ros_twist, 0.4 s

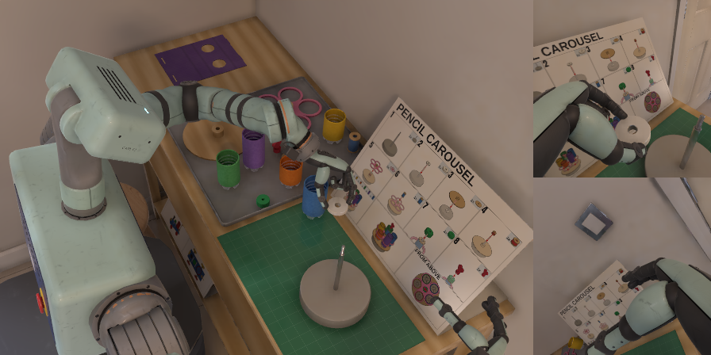R 495 -403 367, 24 97 -7, 90 -25 -37, 81, tips 13 -10 103, 18 89 104, 3 90 105. L 512 -55 204, -16 -58 -80, -96 26 0, 23, tips 13 -14 104, 13 -62 105, 5 -38 53. Base. Camera 49 -641 1116, 30 58 -75, 89 -45 1

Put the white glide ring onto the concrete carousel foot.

right_twist: {linear: {x: 0.000, y: -0.001, z: 0.000}, angular: {x: 0.00, y: 0.00, z: 0.00}}
right_gripper: {position: 0.081}
right_thumb: {thumb_x: 0.000, thumb_y: 0.000, thumb_z: 0.000}
right_index: {index_x: 0.000, index_y: 0.000, index_z: 0.000}
right_middle: {middle_x: 0.000, middle_y: 0.000, middle_z: 0.000}
left_twist: {linear: {x: -0.084, y: -0.171, z: 0.039}, angular: {x: 0.01, y: 0.00, z: 0.03}}
left_gripper: {position: 0.008}
left_thumb: {thumb_x: 0.000, thumb_y: 0.000, thumb_z: 0.000}
left_index: {index_x: 0.000, index_y: 0.000, index_z: 0.000}
left_middle: {middle_x: 0.000, middle_y: 0.000, middle_z: 0.000}
cmd_vel: {linear: {x: 0.000, y: 0.000}, angular: {z: 0.000}}
